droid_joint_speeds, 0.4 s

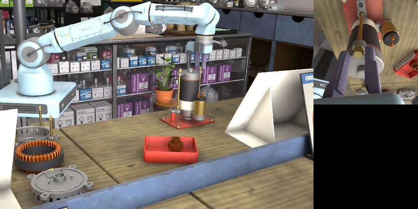R joints -1 65 -30 28 -9 110 90, 761 -70 230, 0 0 -100, 67 -74 0, 24. Torso joints 582. Base. Camera 615 -1601 527, -2 96 -29, 100 3 3

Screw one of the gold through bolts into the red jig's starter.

[0.04, 0.00, 0.30, -0.05, -0.26, -0.03, -1.79, 0.67, 0.000, 0.000, 0.000, 0.000]
